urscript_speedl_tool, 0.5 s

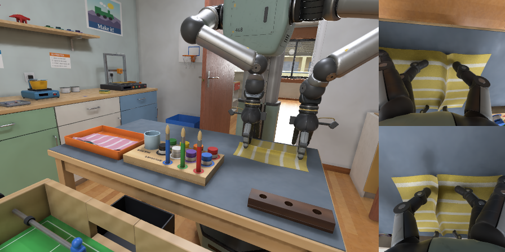R 250 296 775, -3 100 -7, 46 8 88, 49, tips 0 -32 145, 23 102 129, 0 34 147, -23 103 129. L 421 296 682, -3 100 -7, -45 -8 -89, 49, tips 0 32 145, 23 -101 130, 0 -36 147, -23 -99 132. Base. Camera 318, 1 29 96, 100 -2 0

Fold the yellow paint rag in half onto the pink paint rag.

speedl(in_tool([0.000, -0.019, 0.003, 0.00, 0.00, 0.00]), a=5) # right
rq_move(191) # right
set_thumb([0.000, 0.000, 0.000]) # right
set_index([0.000, 0.000, 0.000]) # right
set_middle([0.000, -0.010, -0.002]) # right
set_ring([0.000, 0.000, 0.000]) # right
speedl(in_tool([-0.001, 0.019, 0.001, 0.00, 0.00, 0.00]), a=5) # left
rq_move(177) # left
set_thumb([0.000, 0.000, 0.000]) # left
set_index([0.000, 0.000, 0.000]) # left
set_middle([0.000, 0.011, -0.001]) # left
set_ring([0.000, 0.000, 0.000]) # left
set_base([0.000, 0.000, 0.000])
